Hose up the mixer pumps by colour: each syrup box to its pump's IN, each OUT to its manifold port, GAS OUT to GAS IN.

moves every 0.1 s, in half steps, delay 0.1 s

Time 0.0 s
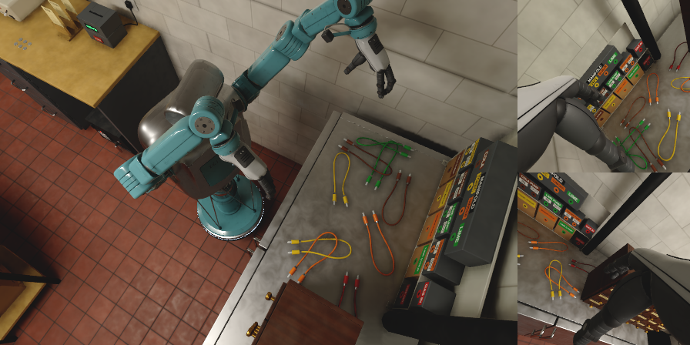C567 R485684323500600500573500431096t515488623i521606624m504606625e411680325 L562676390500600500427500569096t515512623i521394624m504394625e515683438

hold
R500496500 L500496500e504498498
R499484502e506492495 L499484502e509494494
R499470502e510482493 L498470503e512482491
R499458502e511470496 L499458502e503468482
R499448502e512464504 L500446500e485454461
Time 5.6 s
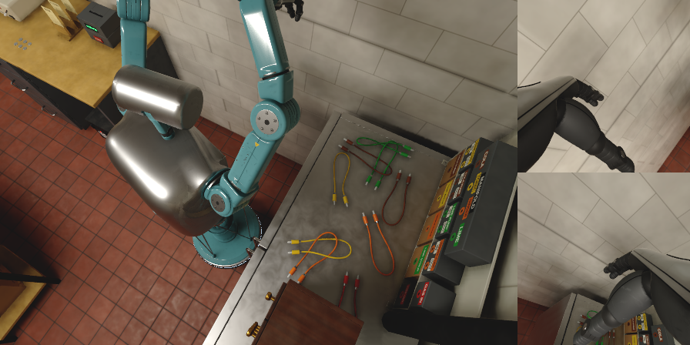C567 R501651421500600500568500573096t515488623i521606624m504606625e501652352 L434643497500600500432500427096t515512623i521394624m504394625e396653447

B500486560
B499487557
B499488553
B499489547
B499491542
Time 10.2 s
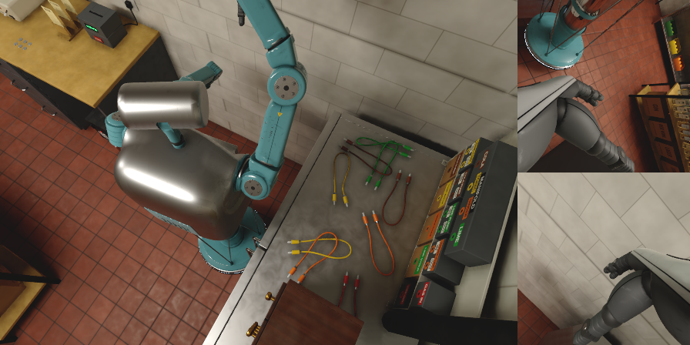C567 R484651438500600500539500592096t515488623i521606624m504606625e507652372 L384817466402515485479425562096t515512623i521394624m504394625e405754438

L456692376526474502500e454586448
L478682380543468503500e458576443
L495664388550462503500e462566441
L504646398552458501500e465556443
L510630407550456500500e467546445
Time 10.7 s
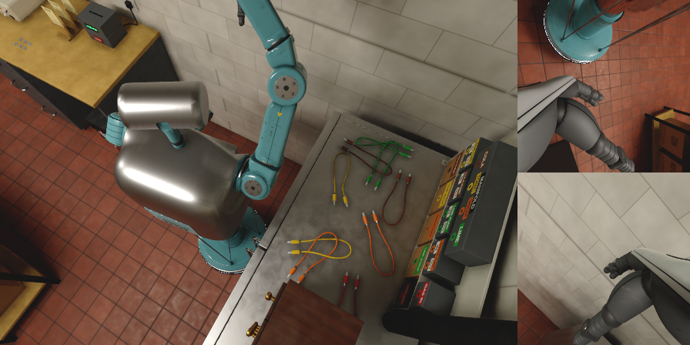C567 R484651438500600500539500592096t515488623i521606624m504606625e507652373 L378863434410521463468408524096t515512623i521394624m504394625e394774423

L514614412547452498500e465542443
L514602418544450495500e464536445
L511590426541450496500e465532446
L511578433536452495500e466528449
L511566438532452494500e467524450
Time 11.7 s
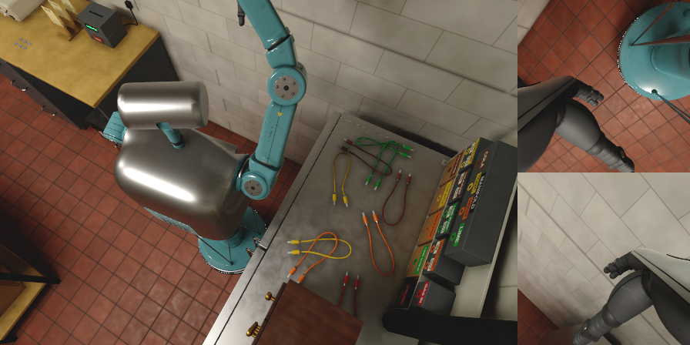C567 R484651438500600500539500592096t515488623i521606624m504606625e507652372 L384902399461559430481420443096t515512623i521394624m504394625e379787398

L500520480512476497500e484508475
L499514484510480497500e487504480
L498508489507486498500e491502486
L499506494504490498500e496502492
hold
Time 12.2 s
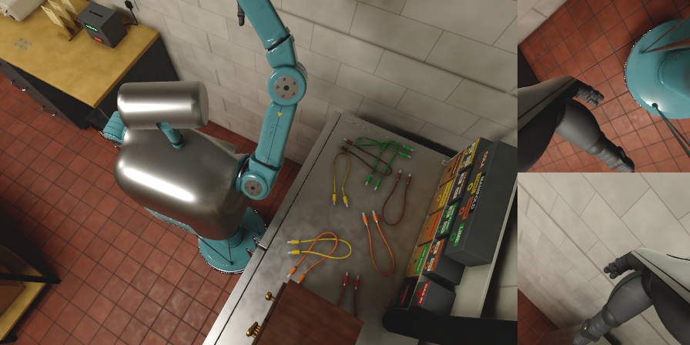C567 R484651438500600500539500592096t515488623i521606624m504606625e507652372 L385906395474566429489425435096t515512623i521394624m504394625e376788393

hold
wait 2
Rm500497500
Ri498500500m500480498
Ri496500500m500453483
Ri495500500m502444459
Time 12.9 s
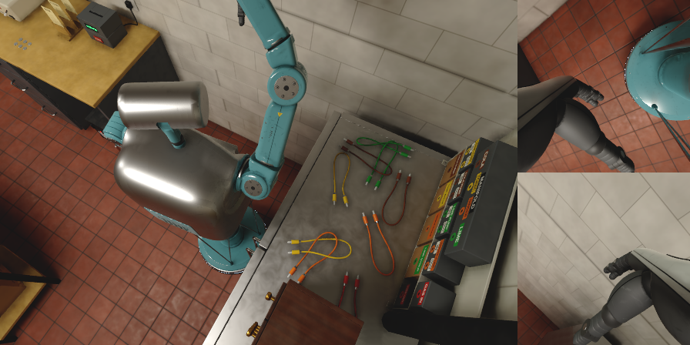C567 R484651438500600500539500592096t515488623i520606624m504593624e507652373 L385906395474566429489425435096t515512623i521394624m504394625e376789393

Rm502461454
Ri498500500m502485467
hold
hold
hold
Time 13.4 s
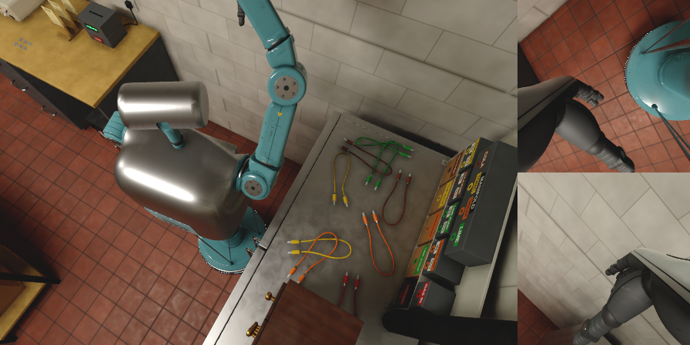C567 R484651438500600500539500592072t515488623i516605624m506544575e507652373 L385906395474566429489425435096t515512623i521394624m504394625e376789393

hold
R499504504500500503500
R496510509500498507500
R492518517499496514500
R490524523500496520500
R487530528498496526500
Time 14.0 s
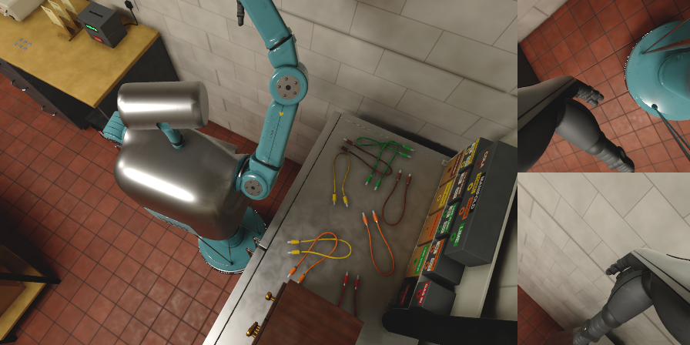C567 R483654440493600500537503593072t515488623i516605624m506544575e510654375 L385906395474566429489425435096t515512623i521394624m504394625e376789393

R485534529497496530500
R481538531497498538500
R480540533496498545500
R477540533494500551500
R477540530492502554500
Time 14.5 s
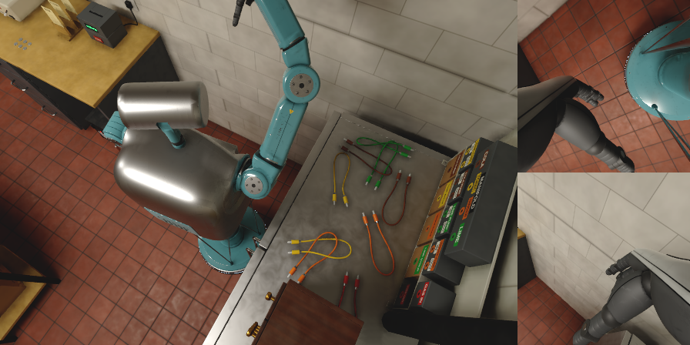C567 R477663448460592497531517593072t515488623i516605624m506544575e519664381 L385906395474566429489425435096t515512623i521394624m504394625e376789393

R478538529488502559500
R483532525485504566500e548576526
R487528523481508571500e550584523
R497522520476512575500e550592517
R508516519472514579500
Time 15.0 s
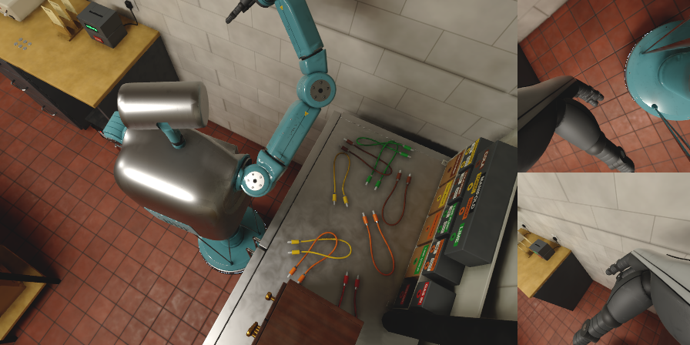C567 R470671455415553490518544588072t515488623i516605624m506544575e532684387 L385906395474566429489425434096t515512623i521394624m504394625e377788393

R521514516468516581500
R534510515464518583500
R549510515459518584500
R568512514455518586500e537608475
R583516513452518587500e533608467
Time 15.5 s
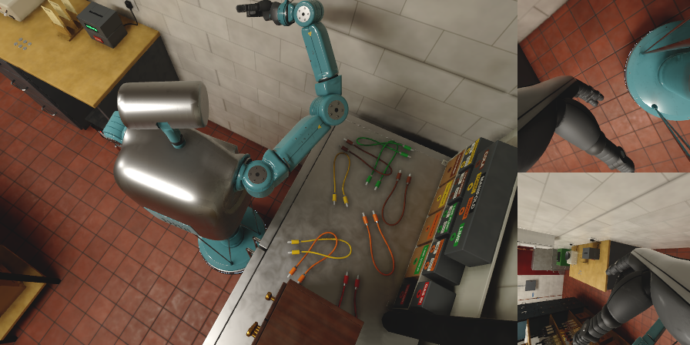C567 R478671460403477502484572568072t515488623i516605624m506544575e544711383 L385906395474566429489425434096t515512623i521394624m504394625e377788393

R596522510452518587500e529606455
R605530507450516585500e525600444
R614540501449514587500e523590437
R620550498450514585500e519582429
R620558491452514584500e514576422
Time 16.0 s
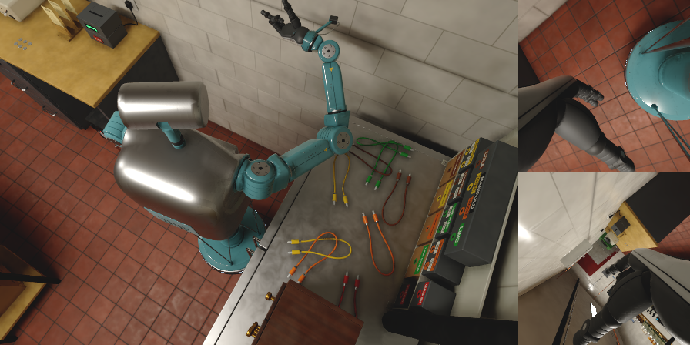C567 R508677463450423539435563541072t515488623i516605624m506544575e551736368 L385906395474566429489425435096t515512623i521394624m504394625e376789393

R616566485453512582500e509566419
R611572479454510581500e507556418
R606576473456510577500e506544416
R595578467460508575500e503534417
R585578464463508572500e500524417
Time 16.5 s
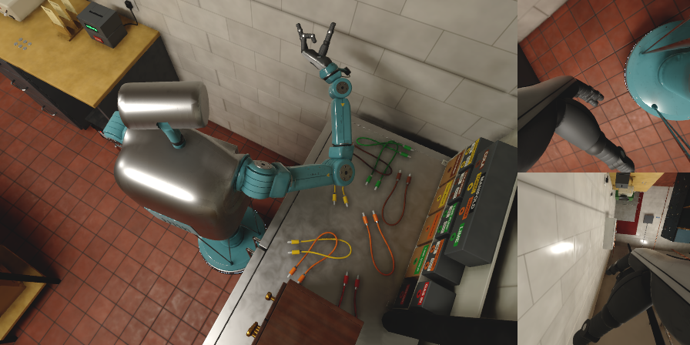C567 R538693459508430571408522532072t515488623i516605624m506544575e552748350 L385906395474566429489425435096t515512623i521394624m504394625e376789393

R576580462465510569500e499516422
R565576461468510566500e498508426
R553572460470510563500 Le494502495
R543568460474510558500
R533564463475508553500
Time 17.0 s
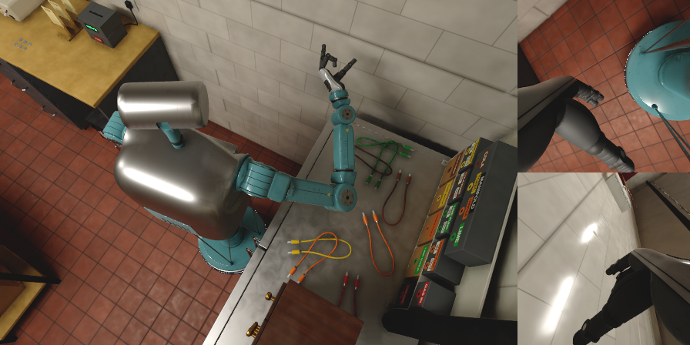C567 R558715449547474584413474541072t515488623i516606624m506544575e552751329 L385906395474566429489425434096t515512623i521394624m504394625e377788393

R527558465477508550500
R520554467481510546500
R513550470481510541500
R508544473482508537500
R505538476486506532500e503476472
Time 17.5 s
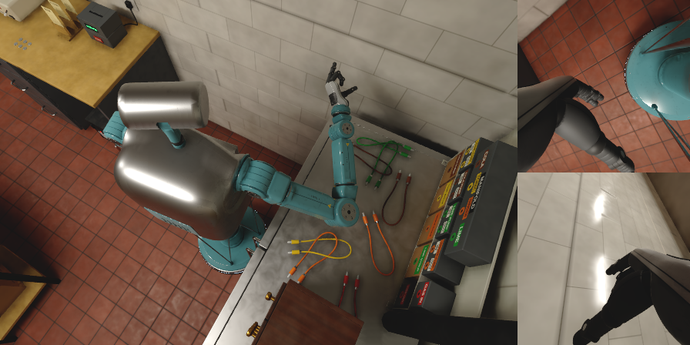C567 R565734438556518580437447556072t515488623i516606624m506544575e552747314 L385906395474566429489425435096t515512623i521394624m504394625e376789393

R503534480487506528500e503478477
R500528483487506523500e502482481
R498522486491506518500e501488486 Le495502496
R498516489494504515500
R499512492496502509500
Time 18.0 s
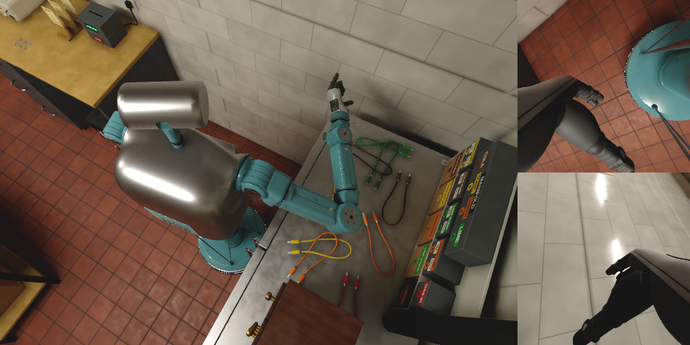C567 R566743433554539574453441565072t515488623i516606624m506544575e552743310 L385906395474566429489425435096t515512623i521394624m504394625e376789393

R498506496496502505500
hold
R500500500 L500500500
hold
hold
hold
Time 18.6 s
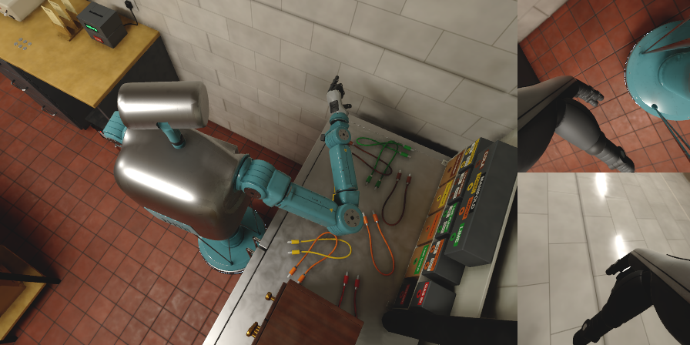C567 R566744432554542573456440567072t515488623i516606624m506544575e552742309 L385906395474566429489425435096t515512623i521394624m504394625e376789393

R506502499500502503500
R522502494500508507500
R544506485500518513500
R565512474499530522500e483528492
R584522458499538532500e477536490
R600534440497546538500e474538485
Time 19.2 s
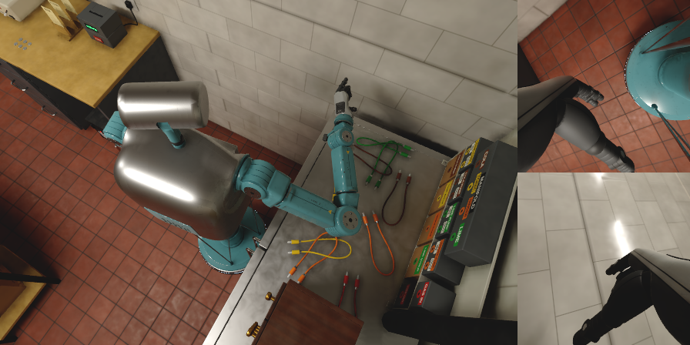C567 R576746428559550564475436573072t515488623i516606624m506544575e549747308 L385906395474566429489425434096t515512623i521394624m504394625e377788393

R608550417493552545500e469540481
R607558395493554552500e464540478
R594552383498552556500e463536477
R579538376504550558500e464532478
R565528371508546559500e465526476
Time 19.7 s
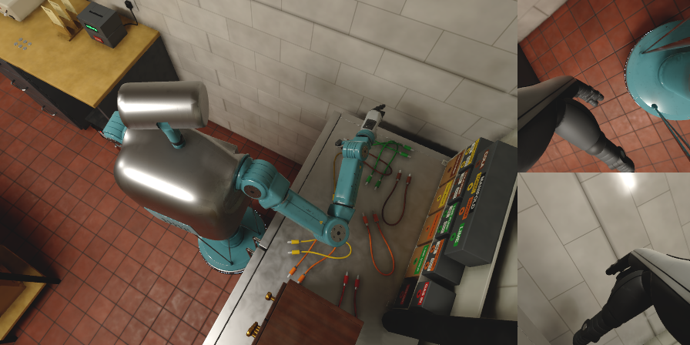C567 R603760401552578536539442571072t515488623i516606624m506544575e540756301 L385906395474566429489425434096t515512623i521394624m504394625e377788393

R547526365513542560500e464524475
R529526359516538562500e462522471
R512528351517534560500e457520467
R502528346516530555500
R491524343517526548500
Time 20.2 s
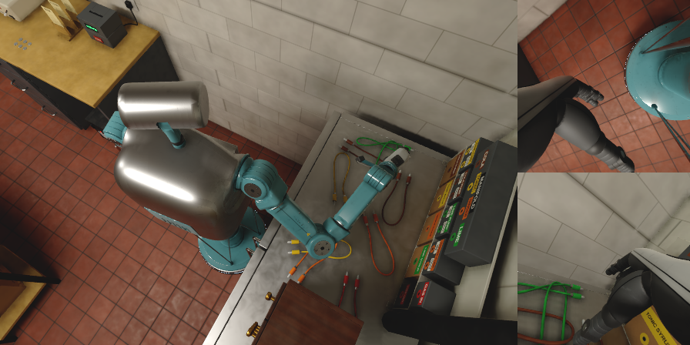C567 R609768364515592536585470543072t515488623i516606624m506544575e529761293 L385906395474566429489425435096t515512623i521394624m504394625e376789393

R482516346519522542500
R470506354521518536500
R461496365521516531500
R459486379522512524500
R457480395520510517500
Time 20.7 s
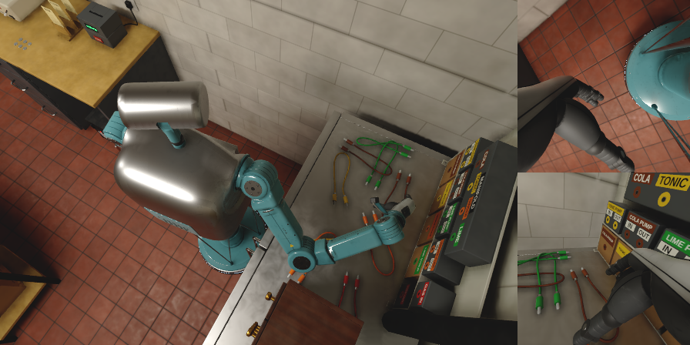C567 R601769326492585552597495524072t515488623i516606624m506544575e517762284 L385906395474566429489425435096t515512623i521394624m504394625e376788393

R458478410518508513500e463490469
R463478427516506509500
R469480444512504504500
R479486462508502503500
R487492478
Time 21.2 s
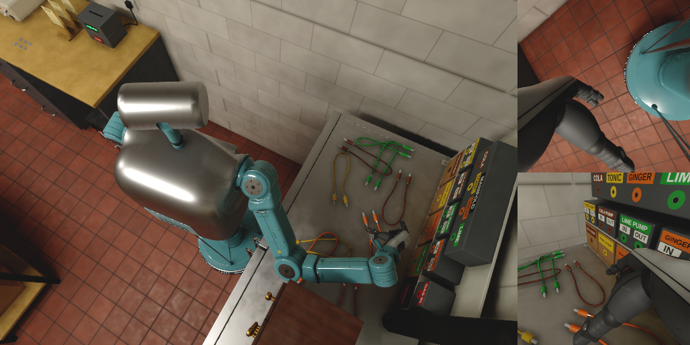C567 R591764307489576564598500518072t515488623i516606624m506544575e510761279 L385906395474566429489425434096t515512623i521394624m504394625e376789393

R494496491502500501500
hold
hold
hold
R500534497t500502501i500498501
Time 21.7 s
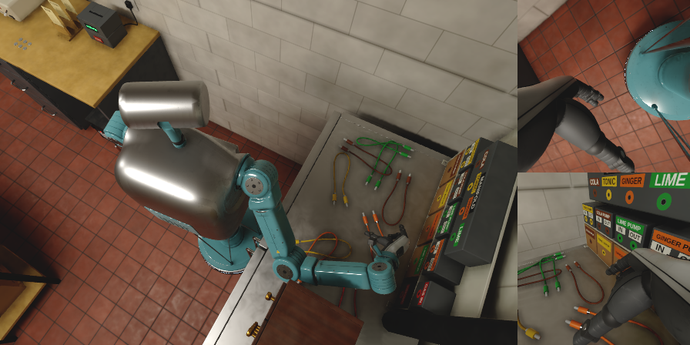C567 R590763305488574566598500518072t515488623i516606624m506544575e509760278 L385906395474566429489425435096t515512623i521394624m504394625e376789393

R501566496t500508501i500492501
R501584498t500512501i500489501
R504592505t500513501i500488500
R502592511i499487491
R498584513t500505499i500486485
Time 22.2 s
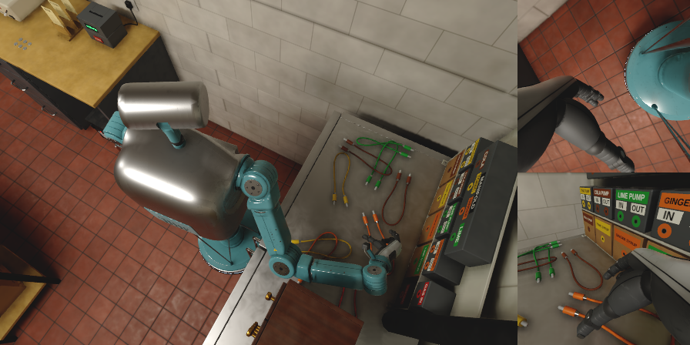C567 R590784305488574566598500517048t515503626i515588623m506544575e505767284 L385906395474566429489425435096t515512623i521394624m504394625e376789393

R496570515t500501497i501489484
R498558516t500505493i501490490
R499532512t500510486i501490496
R499512504t500511484
Rt501510488i501495500
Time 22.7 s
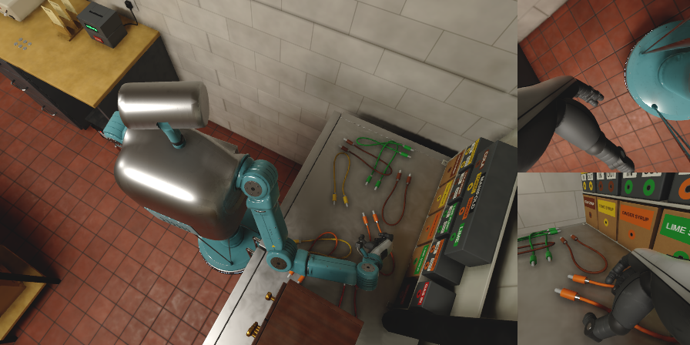C567 R590796308488574566598500517028t516514612i517570607m506544575e503772288 L385906395474566429489425435096t515512623i521394624m504394625e376789393

Rt501509494i500496500
Rt501509498
Rt500505499i500498499
Rt501508497i502490496m500500497
Rt500499500i500499501m500499500
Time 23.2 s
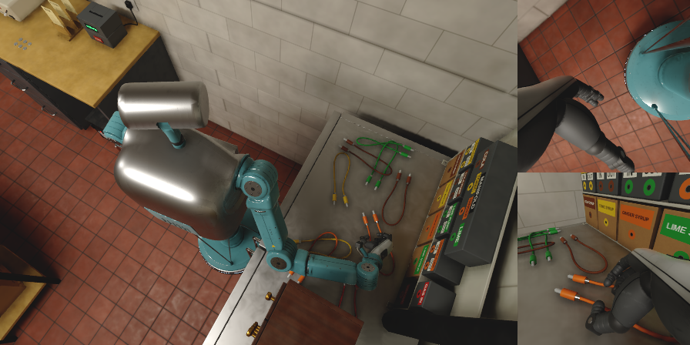C567 R590796308488574566598500517014t517525606i518565606m506544574e503772288 L385906395474566429489425435096t515512623i521394624m504394625e376789393

Rt501502501m500500501
Rt500504500i500498500m500500501
Rt500499500i500502500
Rt500501500
R496506522501498498500t500499501
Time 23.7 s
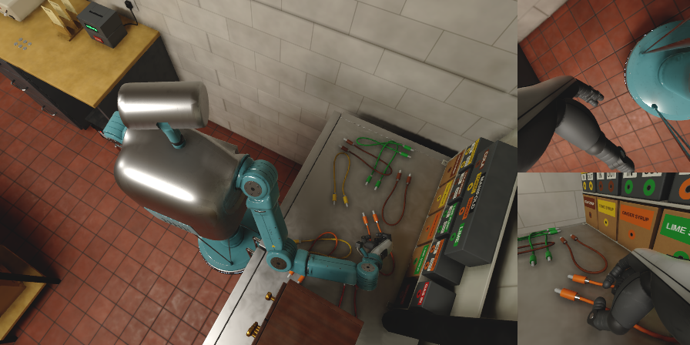C567 R590796308488574566598500517012t517527606i518565607m506543574e504772288 L385906395474566429489425435096t515512623i521394624m504394625e376789393

R493516550501494498500t500501500
R490520566500492500500
R489522564500490500500
R489524547
R491526526
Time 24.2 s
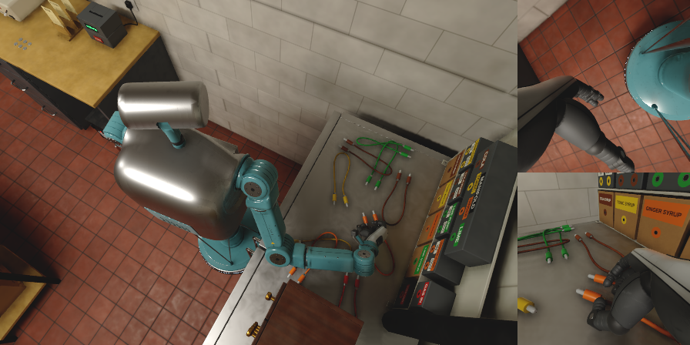C567 R587801322484574565597500524012t517528606i518566607m506543574e502776293 L385906395474566429489425435096t515512623i521394624m504394625e376789393

R492522511
R493514502
R491510498
R492510497
R494510498m500500501
